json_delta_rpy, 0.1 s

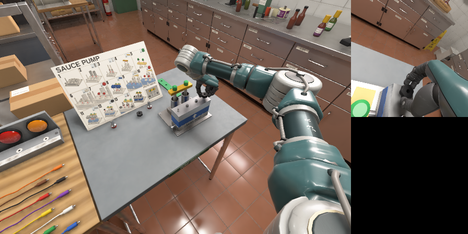R 591 -374 987, 1 2 -100, -9 -100 -2, 23, tips 15 28 124, 24 66 125, 6 67 124, -9 40 58, -21 40 53. Base. Head -23 49. Camera 127 -34 1471, 61 -26 -75, -39 -92 0

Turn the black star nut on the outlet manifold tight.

{"arm": {"position": {"x": 0.1, "y": 0.0, "z": 0.4}, "rotation": {"roll": -0.2, "pitch": -0.2, "yaw": 3.6}, "thumb": {"thumb_x": -0.1, "thumb_y": -4.6, "thumb_z": 1.0}, "index": {"index_x": 0.2, "index_y": 2.6, "index_z": 0.6}, "middle": {"middle_x": 0.0, "middle_y": 2.0, "middle_z": 0.5}, "little": {"little_x": -0.4, "little_y": -0.7, "little_z": 1.0}}}
